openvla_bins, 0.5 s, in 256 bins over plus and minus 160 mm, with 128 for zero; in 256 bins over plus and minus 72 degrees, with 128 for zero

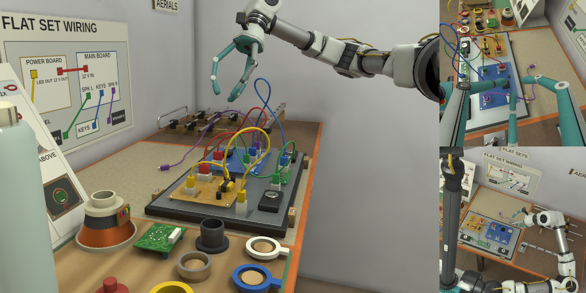R 22 -130 873, -34 89 -29, -57 4 82, 29, tips 0 -20 200, 23 13 200, -13 8 199. Base. Camera 1042, 1 -96 -29

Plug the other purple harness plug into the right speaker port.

70 156 109 168 79 127 42 128 128 128 128 128 128 128 128 128 128 128 128
